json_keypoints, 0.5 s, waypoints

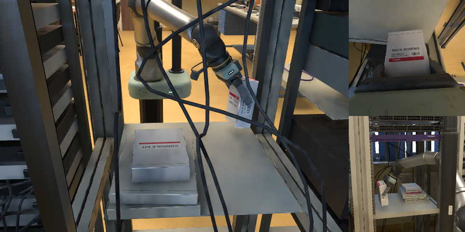R 656 312 135, 4 56 -83, -99 -11 -13, 99. Base. Camera 1481 53 468, -90 5 -43, 5 100 1
{"arm": {"points": [650.3, 244.7, 233.9, 714.0, 318.5, 142.1, 597.1, 305.1, 126.9]}, "base": [0.0, 0.0, 0.000]}

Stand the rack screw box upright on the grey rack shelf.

{"arm": {"points": [642.0, 248.6, 186.3, 696.8, 325.7, 94.6, 587.8, 325.2, 93.8]}}
